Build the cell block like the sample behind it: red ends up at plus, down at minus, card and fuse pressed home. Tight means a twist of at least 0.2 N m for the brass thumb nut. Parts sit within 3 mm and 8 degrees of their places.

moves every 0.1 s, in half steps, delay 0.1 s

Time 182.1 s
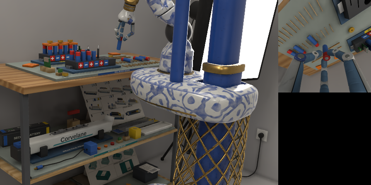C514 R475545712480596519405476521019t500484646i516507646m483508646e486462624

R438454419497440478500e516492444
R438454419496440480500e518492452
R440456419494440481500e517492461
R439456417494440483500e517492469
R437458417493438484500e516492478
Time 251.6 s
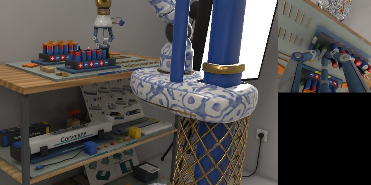C514 R457554676503600499431502427016t500477646i511506646m489506646e489461609

R501486502t500506500
R501492502t500506500i495497500m505497500
Rt500506499i495497499m505497499
Rt500506499
Rt500506500
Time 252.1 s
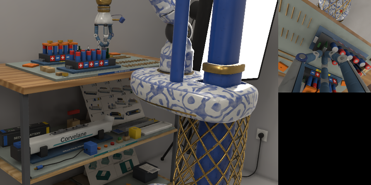C514 R457552676503600499431502427004t500485647i507504647m493504647e490461609

R500506500i497499499m503499499
R500514500t500505500
R500518500t500506499
R500520500t500504498i494497497m506498497
R501522502t500504497i492496496m507496496
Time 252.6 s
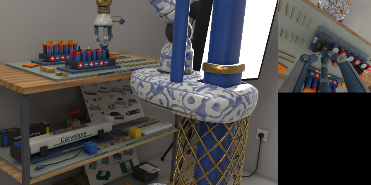C514 R457554676503600499431502427000t500491647i507503648m494503647e489461609

R501524502t500506497i490495495m510495495
R501522502t500512494i483491490m517491490
R500518500t500516491i478489485m521488486
hold
hold
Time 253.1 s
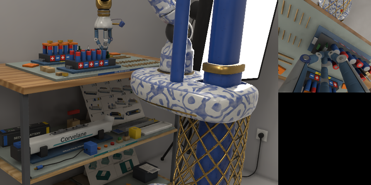C514 R457556676503600499431502427000t500492647i506501647m495502647e488462610

hold
R501498502t500514492i480491487m518490488e499502496
R501478502t500513493i482492489m517491489e506496494
R502450499t500512494i483492490m516492490e519486494
R504434499t500511494i484492490m515492490e526480496
R500444500m515492491e522484497
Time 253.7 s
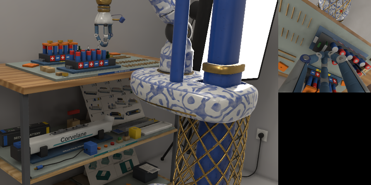C514 R457551676503600499431502427000t500492647i506502647m495502647e490461609

R499462503t500510495i485493491m514492491e513492500
Rm514493491
R502494499
Rt500504498i493497497m506497497
R500500500t500503498i494497497
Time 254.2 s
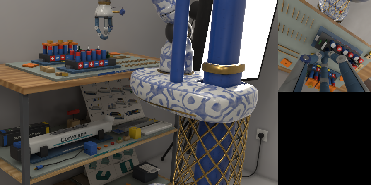C514 R457543676503600499431502427000t500492647i506502647m495502647e493459608

Rm505497497
B502493500
Ri494497496 B506481499
B511467499
B515456499
B518448499
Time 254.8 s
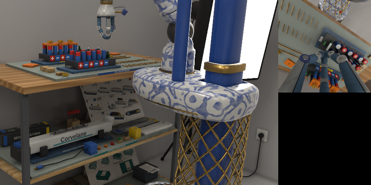C514 R461543683503600499431502427000t500491647i506502647m494502647e497459615

B519444498
B519442498
Rm505497497 B519444498
B517450499
Ri495497497 B514459499
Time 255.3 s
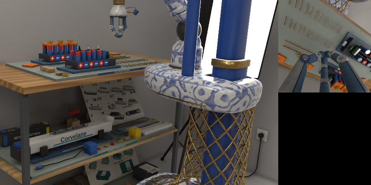C514 R473543709503600499431502428000t500491647i506502647m494502647e510459644

B510471499
B505484500
hold
hold
hold
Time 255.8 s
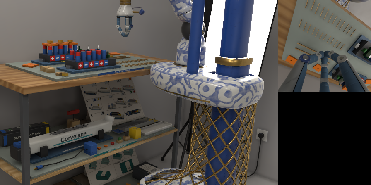C514 R480543725503600499431501428000t500491647i507502647m494502647e516459657

Rm504497497
hold
hold
R480510511500482500500
R457524522498464501500t500494500i505503500m495503500
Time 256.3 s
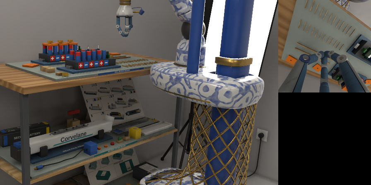C514 R480543725503600499431502428000t500491647i507502647m494502647e516459656

R435534534499448503500t500476501i522513501m477513501e455528542
R426540539499438503500t500466500i533519500m467519500e450536548
R421542541499432503500t500472499i529517499m471517499e450542552
R419544543499432504500i517510499m483510499e453546555
R419544543499432504500m494504499e455548557
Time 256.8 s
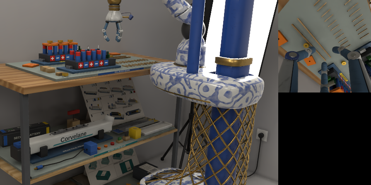C514 R466550732503600499466500406053t500464648i530515648m470516648e504467668

R419544541499432504500i502502500e460552557
R419542541501432504500e462556559
R424540539501436504500i499501499e468558557
R441532532499450504500m501500500e478550547
R459522522499464504500i499500500
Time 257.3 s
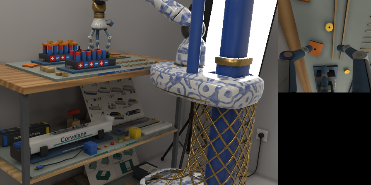C514 R443563744502600500532499405075t500455646i540523647m460522646e493482684

R478510511501480504500
hold
hold
hold
hold
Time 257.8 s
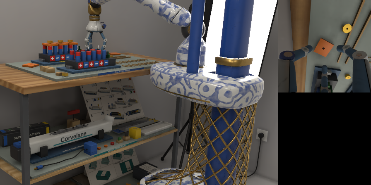C514 R437566747500600500548500412075t500455646i539523647m461522646e491487688

hold
hold
R501520496
R502542493e502502506
R501546496e504500513
R502534499e505500515
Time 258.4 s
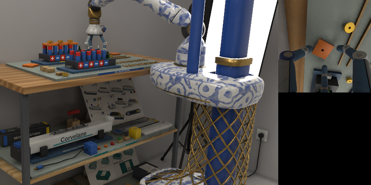C514 R437572746500600500548500412075t500455646i539523647m461522646e491487689

R502522499e501502508
R499514498t500503500i497499500m503499500e499504504
R499508498t500508500i493496500m507496500e501500504
R500504500t500512500i490494500m510494500e502498506
Rt500502500i496497499m504498500e501498504
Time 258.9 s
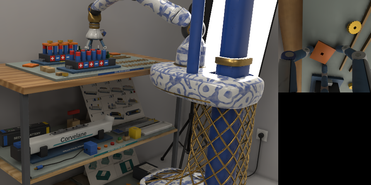C514 R437576746500600500548500412067t500459647i537521647m463521647e492487691

Rt500501499i494496498m505498499
Rt500500499
Ri494498499
Ri495499499
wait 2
R501500502
R501496502
R501486502m504497499
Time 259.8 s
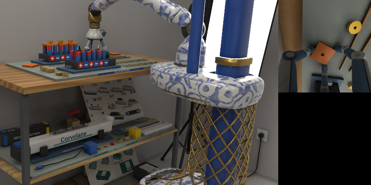C514 R437576746500600500548500412064t500461646i535520646m465520646e492487692

R500474500m504498499
R500468500i495499499
R500470500
R500480500
Rm505499499
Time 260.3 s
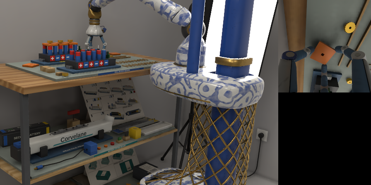C514 R437571746500600500548500412064t500460646i535520646m465519646e493485691

hold
hold
R501470497
R501442489500504500500
R502440453500518500500t500504500i494496499m507497499
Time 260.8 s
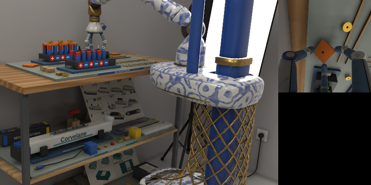C514 R437568746500600500548500412063t500461646i535520646m465519646e494483691

R501452413500534500500t500504500i496497500
R501468411500534500500t500501501i500499501m500500501e513464431
R501486451499520498500e504486461
Rt500503500i497498500m503498500
Rt500503500i499499501m501499501
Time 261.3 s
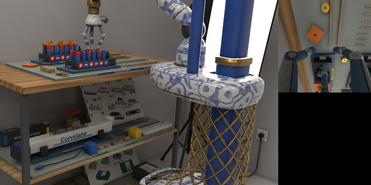C514 R438557730500600500528501404054t500464647i530517646m470517646e498474679

Rt500503499i497498499m503498499
Rt500500501i501501500m499501500
R500492500t500499500m499501500
R500480500m498501501
R500474500
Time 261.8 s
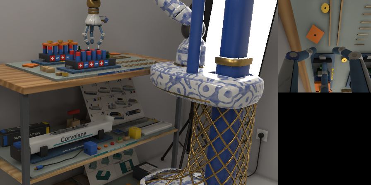C514 R438556730500600500528500404051t500466647i529517646m471517646e498474679

R502476499
R500484500
R500492500
hold
hold
hold
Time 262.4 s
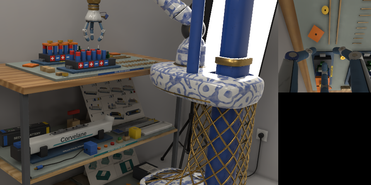C514 R438551730500600500528500404052t500466646i529517646m470517647e499473679

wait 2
R499504504500526500500t500496500i504502500m496502500
R501508508500550500500t500490500i509505500m491505500
R501510510500564500500t500490500i510505500m491505500
R502510512500568500500e487516492
R500510513502568499500
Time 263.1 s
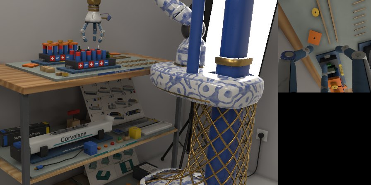C514 R438553732500600499492499400071t500456646i537521646m463521647e498475679

R500510513502568499500
R500510513501568502500
R499510511501568502500
R501510510500570500500e485518494
R501510510500568500500e485520494
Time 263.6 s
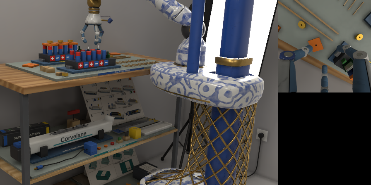C514 R438556735500600500434500425074t500455646i539522646m461522647e494479678

R500510513500568500500e489518499
R500510513500568500500e488518502
R500510513502570499500e489518499
R501512510500570500500e489518499
R502510512500568500500e491518499
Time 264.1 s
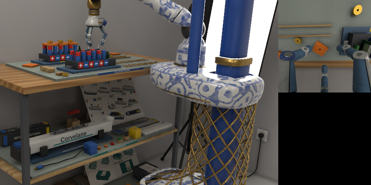C514 R438559738500600500402500480074t500455646i539522646m461522647e491484678

R500510513500568500500e490518501
R499510511501568502500e490518501
R500510513501568502500
R502510512502568499500
R502510512500568500500
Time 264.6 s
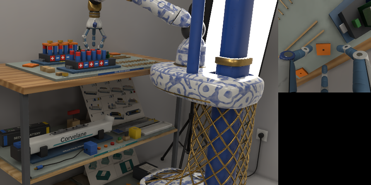C514 R438562741500600500409500542074t500455646i539522646m461522647e488489678

R499510511500570500500
R500510513500570500500
R500512513502568499500e490522501
R501510510501566502500e489520499
R501510508501562502500
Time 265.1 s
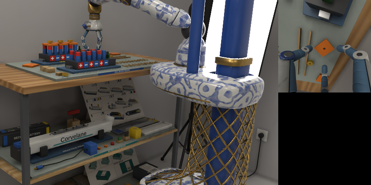C514 R438565745501600500452500588074t500455646i539522646m461522647e486493680

R501508510500554500500
R500504506500532500500
hold
hold
hold
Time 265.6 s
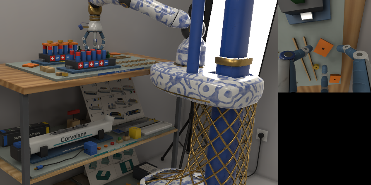C514 R438566746500600500482500598074t500455646i539522646m461522647e485496680

hold
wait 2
R501520504
R502542506
R502546506502498499500
R501536502
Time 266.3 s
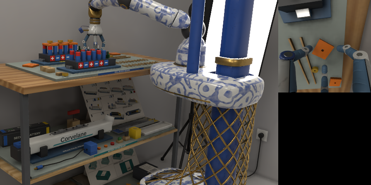C514 R438572747500600500481500598074t500455646i539522646m461522647e484498681

R502524499
R501516502t500503500i498499500m503499500
R500508500t500508500i493496500m507496500
Rt500512500i490495500m510494500
Rt500503500i495498500m504497499
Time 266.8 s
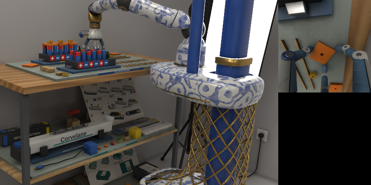C514 R438577747500600501481499598067t500460647i537521646m464521647e483500681

Rt500502499i494497499m506496498
hold
Rt500503499m506498499
Rm505498499
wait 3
R500496500
R500484500
R502472499e501494497
R502468499
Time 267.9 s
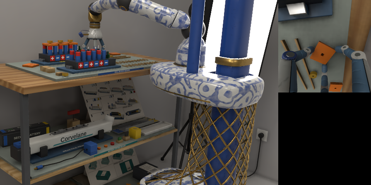C514 R438575747500600501481499598064t500460646i535520646m465520646e483499681

R500472500
R501482502
hold
hold
hold
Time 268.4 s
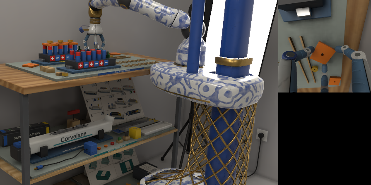C514 R438570747500600501481499598064t500460646i535520646m465520646e484498680

R499472498
R499446492500496500500
R502440461498474501500
R502452430500452500500e514454441
R501466411499440498500e516458427
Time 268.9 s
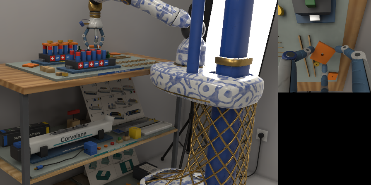C514 R438560742499600500468500595064t500460646i535520646m465520646e486492678

R499476408499436498500e521460430
R502482409499436498500e524462433
R501482407499434498500e530462438
R501482407497436499500e532464443
R502482409497436499500
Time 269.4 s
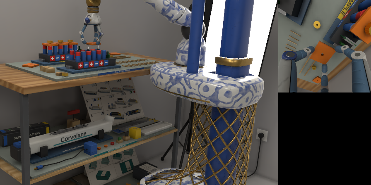C514 R438554717500600501420499561064t500460646i535520646m465520646e492481659

R502482409499436498500
R499482408499436498500
R501482407499436498500
R502480409499436498500e539474464
R501482407497436499500e536478467
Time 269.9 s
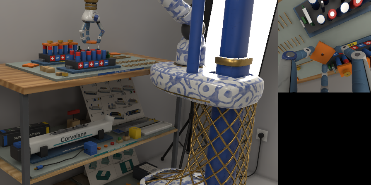C514 R439550692500600501400500505064t500460646i535520646m465520646e503471647

R499482408497436499500e535480472
R500482410500436500500
R502482409500436500500
R501482411499438498500
R501486418497442499500
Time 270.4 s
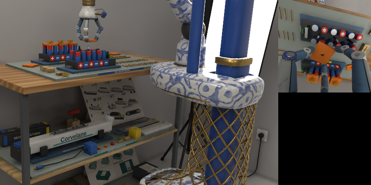C514 R439545668500600501415500448064t500460646i535520646m465520646e513466639

R499504439497458499500
R501518466500476500500e501506485
R500516487
hold
R501500502i495496499
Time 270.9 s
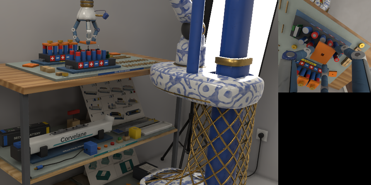C514 R439546656500600501432501427064t500460646i535520646m465520646e516465636

hold
hold
hold
R500498500
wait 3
R504504499496500501500i494498499
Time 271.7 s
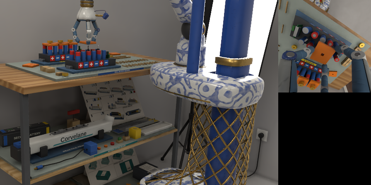C514 R439546656500600500431500427064t500460646i536519646m465520646e516465636

R508510498494500500500
R506516498
R502522499498500501500
R500522500
R501518502
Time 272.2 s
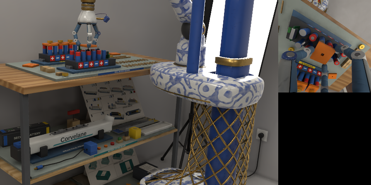C514 R440551656500600497431498427064t500460646i536519646m465520646e516465637

R500516500
R500514500
R500508500
hold
R502500499
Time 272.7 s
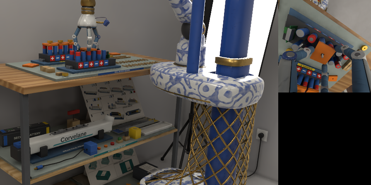C514 R440554656500600497431498427064t500460646i536519646m465520646e515466637

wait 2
Rt500502500i496499499m504498500
Rt500501500i499500500m501499500
Rt500499500i501500500m500501500
Rt500499500i501500500m499501500
Rt500498500i502501500m499501500
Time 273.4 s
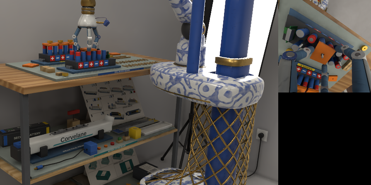C514 R440554656499600497431498427066t500460646i536520646m464520647e515466637

Rt500497500i502502500m498501500
Rt500495500i504503500m496502500
hold
Rt500497500
Ri501501500m499501500
R500494500
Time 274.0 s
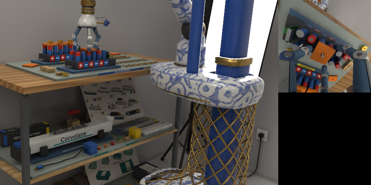C514 R440554656500600497431498427076t500454646i540522646m460523647e515466637

R500470500
R501444508500502500500t500501500i499500500m501500500
R507446542500514500500e509486516
R513466580500530500500e500490521
R518492606499540498500e490496526
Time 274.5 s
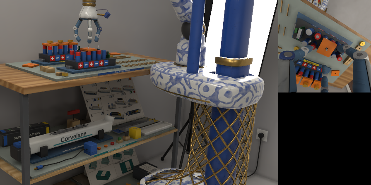C514 R441545659499600498429498430076t500454646i540523646m460523647e517463639

R521512617501546497500e478504530
R523522621501546497500e471510533
R521522622502546499500e467512534
R520522620502546499500e462516538
R520522620502548499500e459522543
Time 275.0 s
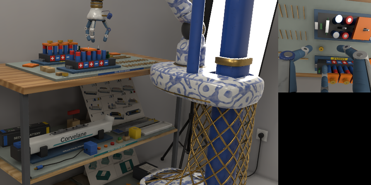C514 R446548693500600498405499468075t500454646i540523646m461523647e511464647

R521522622502548499500e459526549
R520522620502546499500e459530553
R522522619502546499500e459532560
R522522619502546499500e460536566
R521522622502546499500e465540573
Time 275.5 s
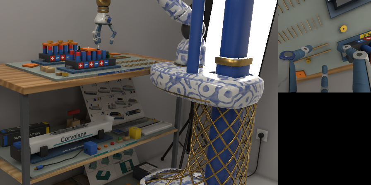C514 R452554725500600498401500512075t500454646i540523646m461523647e500471661

R520522620502546499500e469544578
R523522621503546501500e475546584
R520522620503546501500
R520522620503546501500
R520522620503546501500
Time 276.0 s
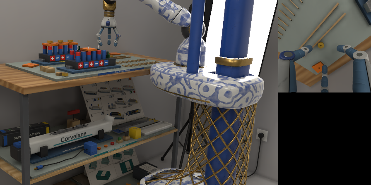C514 R457560758500600499415501552075t500454646i540523646m461523647e492484684

R519522618503544501500
R517520610503542501500
R513516586503532501500
R510510556503522501500
R502504527503512501500
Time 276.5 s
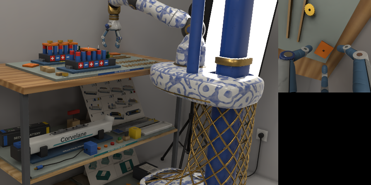C514 R462566784500600499437501578075t500454646i540523646m461523647e495498711

R501500508
hold
hold
hold
hold
hold
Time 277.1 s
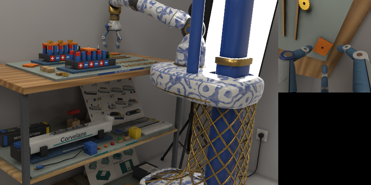C514 R462566787500600500441500581075t500454646i540523646m461523647e497500714

R500520500e492514496
R499540498500498500500
R497544499
R500536500
R500526500
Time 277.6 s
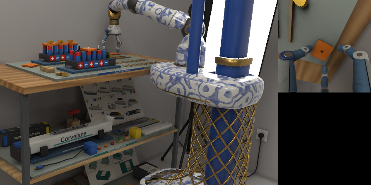C514 R462574787500600500440500580075t500454646i540523646m461523647e495503713

R497514499t500503500i498499500m502498500
R499506498t500508500i493496500m507496500
Rt500512500i490494500m510494500
R500502500t500501500i498499500m502499500
Rt500501499i495497499m504498499
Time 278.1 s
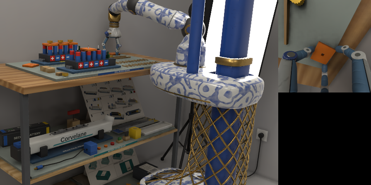C514 R462576787500600500440500580065t500461647i536521647m465520647e494505713

hold
Ri495498499
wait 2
R502500499
R502496499
R501486502
R501474502
R500468500
R500468500
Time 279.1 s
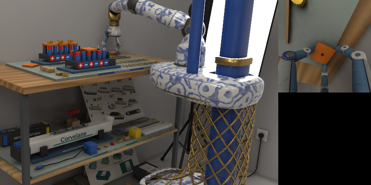C514 R462574787500600500440500580064t500460646i536520646m465520647e495504713

R500480500
hold
hold
Rm504499499
R501496496
R499484477500492500500
